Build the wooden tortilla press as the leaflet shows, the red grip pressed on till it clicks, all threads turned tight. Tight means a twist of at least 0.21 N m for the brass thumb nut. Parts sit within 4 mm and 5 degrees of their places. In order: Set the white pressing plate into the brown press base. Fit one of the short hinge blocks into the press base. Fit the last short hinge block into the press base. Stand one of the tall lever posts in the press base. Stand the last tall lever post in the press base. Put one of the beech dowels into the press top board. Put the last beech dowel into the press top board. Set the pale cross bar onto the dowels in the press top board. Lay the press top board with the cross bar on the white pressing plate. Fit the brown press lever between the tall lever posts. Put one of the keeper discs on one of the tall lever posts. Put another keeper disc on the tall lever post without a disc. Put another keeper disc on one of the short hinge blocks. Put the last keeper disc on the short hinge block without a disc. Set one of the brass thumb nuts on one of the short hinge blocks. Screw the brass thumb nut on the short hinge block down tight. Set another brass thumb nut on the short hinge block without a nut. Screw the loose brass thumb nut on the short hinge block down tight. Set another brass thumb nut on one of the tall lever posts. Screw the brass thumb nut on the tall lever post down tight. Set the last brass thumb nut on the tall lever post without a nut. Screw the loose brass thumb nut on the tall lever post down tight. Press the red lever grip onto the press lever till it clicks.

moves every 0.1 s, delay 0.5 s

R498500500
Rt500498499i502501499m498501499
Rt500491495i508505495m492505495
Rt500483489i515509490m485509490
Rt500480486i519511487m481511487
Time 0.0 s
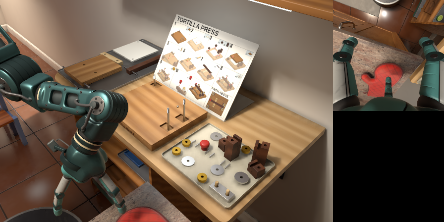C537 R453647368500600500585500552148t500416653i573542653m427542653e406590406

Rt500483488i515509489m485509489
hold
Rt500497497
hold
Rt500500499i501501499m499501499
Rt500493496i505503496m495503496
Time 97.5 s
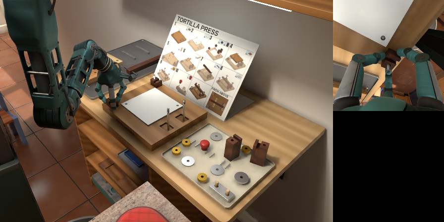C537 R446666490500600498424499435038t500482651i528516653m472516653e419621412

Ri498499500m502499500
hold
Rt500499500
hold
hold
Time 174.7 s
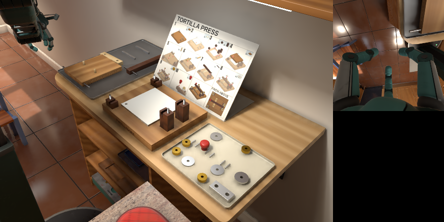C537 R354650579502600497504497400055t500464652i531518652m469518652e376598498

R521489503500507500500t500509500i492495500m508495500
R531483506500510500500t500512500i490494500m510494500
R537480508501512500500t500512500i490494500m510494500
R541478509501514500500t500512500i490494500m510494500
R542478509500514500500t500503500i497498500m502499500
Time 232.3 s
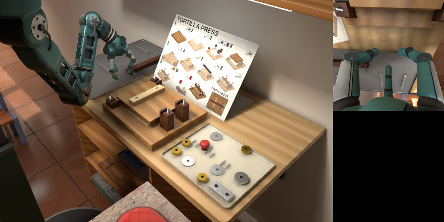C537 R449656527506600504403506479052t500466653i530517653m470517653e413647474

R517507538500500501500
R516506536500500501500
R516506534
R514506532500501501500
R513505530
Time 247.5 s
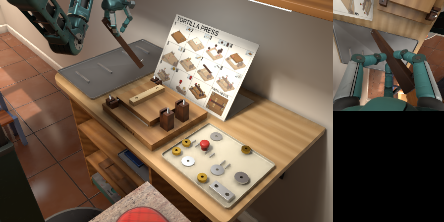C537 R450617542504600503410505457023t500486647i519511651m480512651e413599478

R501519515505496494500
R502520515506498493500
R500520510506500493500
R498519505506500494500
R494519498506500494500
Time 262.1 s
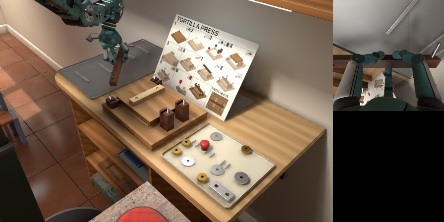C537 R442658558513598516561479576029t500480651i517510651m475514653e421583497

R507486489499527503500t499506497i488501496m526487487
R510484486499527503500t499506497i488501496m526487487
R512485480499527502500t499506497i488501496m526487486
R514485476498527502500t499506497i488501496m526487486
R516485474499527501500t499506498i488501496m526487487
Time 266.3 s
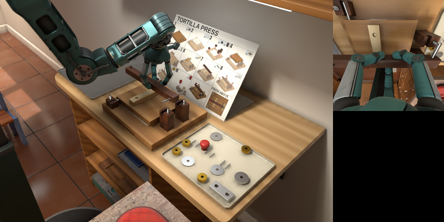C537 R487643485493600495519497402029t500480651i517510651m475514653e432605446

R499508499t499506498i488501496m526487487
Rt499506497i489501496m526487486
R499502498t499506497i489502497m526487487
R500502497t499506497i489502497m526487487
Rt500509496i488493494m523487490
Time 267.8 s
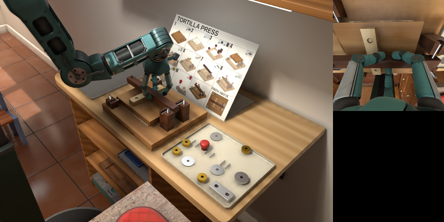C537 R487653485496600497517498402028t500482650i516509650m474515654e428607445

Rt500499500i499500500m501500500
Ri501501500m499500500
Rt500498500i502501500m499501500
Rt500498500i502501500m499501500
Rt500497500i503502500m499501499
Rt500488501i510506501m495503499
R499500498t500487501i513508501m496502498
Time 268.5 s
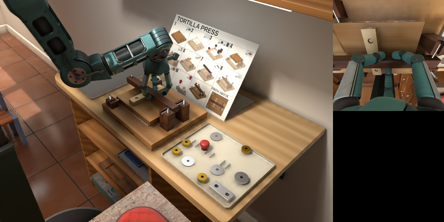C537 R487654485496600497517498402029t500482650i516509651m473515654e428607445

Rt500490501i509505501m499501499
Rt500496501m502499499
hold
Rt500499501
hold
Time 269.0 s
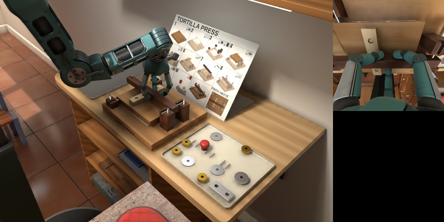C537 R487654485496600497517497402038t500476651i521512651m470517654e428607445

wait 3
R499495499
R499486499
R499480499
R498481498
R499486498
hold
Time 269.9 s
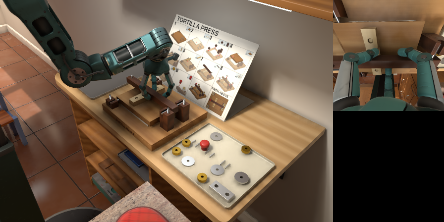C537 R487654485496600497517498402052t500466653i529517652m470517652e428607445

hold
hold
hold
Rt500498501i503501502m498501501
Rt500486504i513507504m488507504
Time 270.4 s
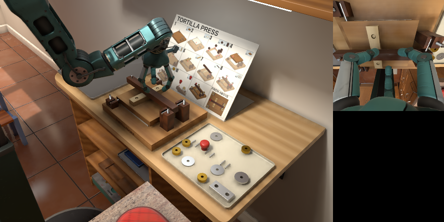C537 R487646485496600497517498402052t500466653i529517652m470517652e429606445

Rt500469504i528516504m472516504
Rt500460500i535520500m465520500
Rt500465496i531518496m469518496
hold
Rt500490497
hold
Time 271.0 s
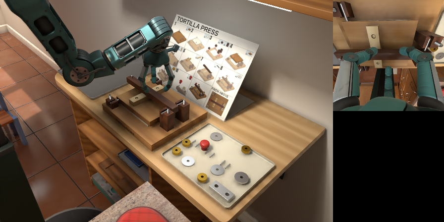C537 R487645485496600497517498402068t500457655i537521655m463521655e430606445

hold
Rt500501500
Rt500501500
R499497497500501500500t500509500i495497500m505497500
R500493494500502500500t500513500i490494500m510494500
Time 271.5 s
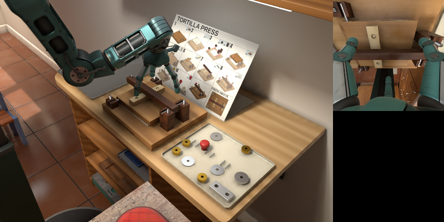C537 R487645485496600497517498402148t500416653i572542652m428542653e430606445

R502489492500503500500t500512500i489494500m510494500
R503488490501503500500t500508500i490494500m509495500
R505491485501505500500t500505500i490494500m509495500
R507496479500508499500t500504500i490494500m510494500
R510499474500510499500t500505500i490494500m509495500
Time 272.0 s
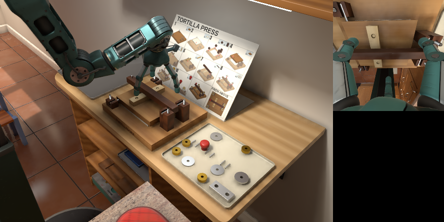C537 R487644484496600497516497401143t500421653i569540653m431540653e430606445

R510501472500510499500t500507500i490494500m510494500
R510501471500510500500t500508500i490494500m510494500
R510501472500510499500t500509500i490494500m510494500
R511500472500510499500t500509500i490494495m510494497
R510501472500510499500t500508500i490494490m510494492
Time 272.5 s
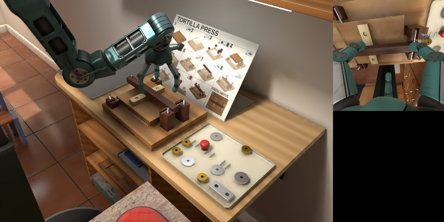C537 R490640477496600498507498400110t500433653i553531652m446531653e431606443

R511500471500510499500t500508500i490494486m510494488
R510500471500510499500t500510498i491495489m510494487
R511500472500511499500t500512492i496498493m504498493
R510501472500511500500t500512488i498499497m503498495
R510501472500510500500t500512486
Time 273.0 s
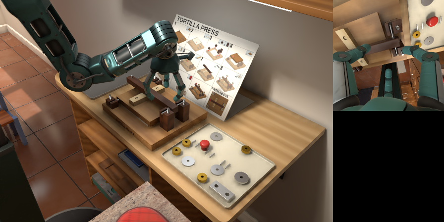C537 R496640463497600499489498401078t500446653i537521650m461522651e431606438

R511500472500510499500t500508496i497498498m504498497
R511500472500510499500t500498502i499500500m501500500
R510501472500510499500t500499499
R510501472500510499500t500501497i500500501m500500501
R510501472499510499500t500504497i495497498m505497498
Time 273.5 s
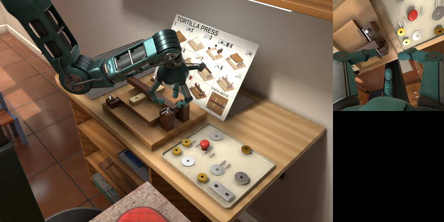C537 R502640449497600500470499405050t500463643i527516636m472516637e433606434

R510503473499510499500t500500499i501500500m499500500
R509508475500509499500t500501498m499501500
R508513478500508499500
R507517480500507499500t500501499
R505520483500506499500
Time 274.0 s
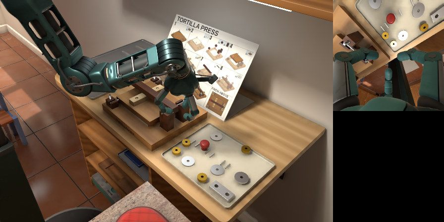C537 R508640435499600500453500412045t500468638i526515636m474515637e436604429

R503524488500504500500
R501527493500502500500
R500528497
R498527498500501499500
R498525499
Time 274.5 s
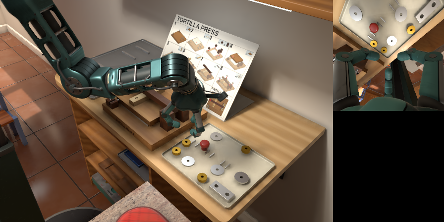C537 R513646424500600500441500419045t500469636i527515636m474515636e438603425

R498524499
R499523499
R499520499
R499515499
R499510499
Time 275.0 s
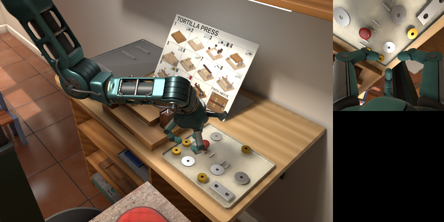C537 R514660421500600500438500422045t500469636i527515636m474515636e437603424

R499508499
R498506499
R499504499
hold
hold
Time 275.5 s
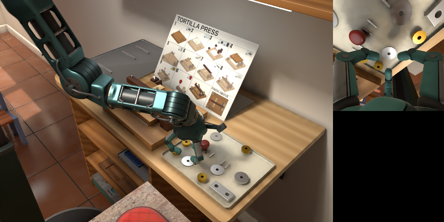C537 R514670421500600500438500422045t500469636i527515636m474515636e438603424

hold
R498500499
hold
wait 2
R498509499
R497516498
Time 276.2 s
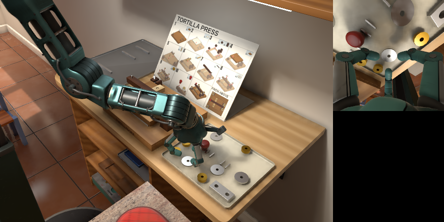C537 R514672421500600500438500422045t500469636i527515636m474515636e438602424

R497517498
R498513498
R498508499
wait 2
R498502500t500504500i498499500m502499500
R499503500500500501500t500506500i496498500m504498500
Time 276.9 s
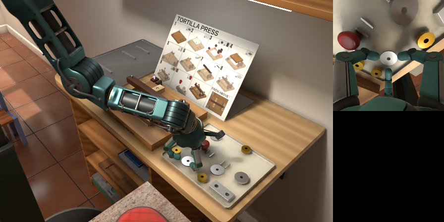C537 R514677421500600500438500422045t500469636i527515636m474515636e439602424

hold
R498503499t500503501i496498501m504498501
Rt500499500i499500500m501500500
Rt500501499i496498498m504498498
hold
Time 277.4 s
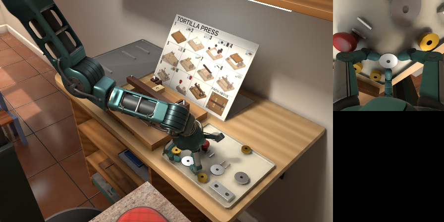C537 R514679421500600500438500422042t500471636i526515636m474515636e439602423

R498502499t500502499
R498496499m504498499
R498489499
R498483499
R498478499t500503499i496498499
R499468499m504497498
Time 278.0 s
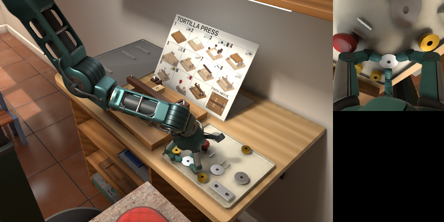C537 R514679421500600500438500422036t500474635i523513635m477513635e440601423

R499457499t500505498i494496498m506496497
R498449500500500500500t500505498i493496497m507496497
R496448502500501500500t500506497i493495496m507495496
R491454513500505500500i492495496m508495496
R485465525500511501500
